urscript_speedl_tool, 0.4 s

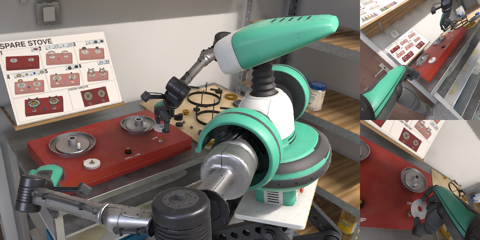R -36 618 1168, -1 100 0, -36 0 93, 30, tips 15 16 111, 16 76 111, 7 45 63, -10 42 56, -22 42 51. L -284 609 762, -6 92 39, 13 39 -91, 90, tips 15 6 125, 21 -99 126, 4 -99 125, -12 -100 122, -28 -99 104. Base. Camera 729, 2 44 90, 100 -5 0

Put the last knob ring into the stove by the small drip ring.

speedl(in_tool([0.011, -0.017, 0.045, 0.01, 0.01, 0.00]), a=5) # right
rq_move(216) # right
set_thumb([-0.002, 0.001, -0.005]) # right
set_index([0.000, 0.000, 0.000]) # right
set_middle([0.000, 0.000, 0.000]) # right
set_ring([0.000, 0.002, -0.002]) # right
set_little([0.000, 0.000, 0.000]) # right
speedl(in_tool([0.000, 0.000, 0.000, 0.00, 0.00, 0.00]), a=5) # left
rq_move(16) # left
set_thumb([0.000, 0.000, 0.000]) # left
set_index([0.000, 0.000, 0.000]) # left
set_middle([0.000, 0.000, 0.000]) # left
set_ring([0.000, 0.000, 0.000]) # left
set_little([0.000, 0.000, 0.000]) # left
set_base([0.000, 0.000, 0.000])
